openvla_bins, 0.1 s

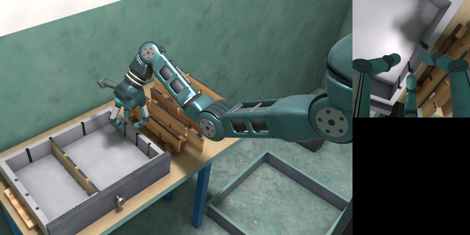R -151 12 1181, -14 69 71, 74 -40 54, 41, tips 0 -29 152, 25 14 152, -25 14 152. Base. Camera 895, 5 -76 -65

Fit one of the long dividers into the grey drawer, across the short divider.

142 120 139 126 130 126 72 128 128 128 128 128 128 128 128 128 128 128 128
